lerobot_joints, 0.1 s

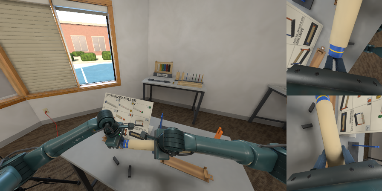R joints 70 26 -86 118 -136 79 -6, 436 5 167, 46 26 -85, 87 6 49, 45. L joints 42 44 -46 117 -120 93 -36, 434 172 145, 19 -18 -97, -98 -2 -19, 10. Torso joints 490. Base. Camera 120 14 608, 88 14 -45, 15 -99 0
{"right_j1.pos": 69.9, "right_j2.pos": 26.3, "right_j3.pos": -85.6, "right_j4.pos": 117.7, "right_j5.pos": -136.3, "right_j6.pos": 78.7, "right_j7.pos": -5.8, "right_grip.pos": 41, "left_j1.pos": 41.6, "left_j2.pos": 44.2, "left_j3.pos": -46.3, "left_j4.pos": 116.6, "left_j5.pos": -120.5, "left_j6.pos": 93.5, "left_j7.pos": -35.6, "left_grip.pos": 9, "t1.pos": 490.0, "forward.pos": 0.0, "left.pos": 0.0, "turn_left.pos": 0.0}

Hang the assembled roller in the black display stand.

{"right_j1.pos": 69.9, "right_j2.pos": 26.3, "right_j3.pos": -85.6, "right_j4.pos": 117.7, "right_j5.pos": -136.3, "right_j6.pos": 78.8, "right_j7.pos": -5.7, "right_grip.pos": 32, "left_j1.pos": 41.7, "left_j2.pos": 44.1, "left_j3.pos": -46.4, "left_j4.pos": 116.8, "left_j5.pos": -120.6, "left_j6.pos": 93.5, "left_j7.pos": -35.4, "left_grip.pos": 31, "t1.pos": 490.1, "forward.pos": 0.0, "left.pos": 0.0, "turn_left.pos": 0.0}
